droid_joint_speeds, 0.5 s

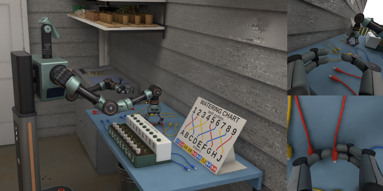R joints 45 18 64 14 -110 -158, 612 -392 -1, 0 0 -100, -86 50 0, 10, tips 0 -16 129, 12 10 131, -12 13 131. L joints 35 -3 68 77 -73 20, 668 -8 120, 31 -94 -10, -94 -32 7, 28, tips 0 23 130, 12 -22 131, -12 -22 131. Torso joints 659. Base. Camera -653 -2169 842, 53 80 -28, 84 -55 2

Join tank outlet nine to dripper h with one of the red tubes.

[0.00, 0.00, 0.00, 0.00, 0.00, 0.00, 1.00, 0.000, 0.032, -0.015, 0.000, -0.015, -0.011, 0.000, -0.029, -0.013, 0.00, 0.00, 0.00, 0.00, 0.00, 0.00, 0.78, 0.000, 0.000, 0.000, 0.000, 0.000, 0.000, 0.000, 0.000, 0.000, 0.000, 0.000, 0.000, 0.000]
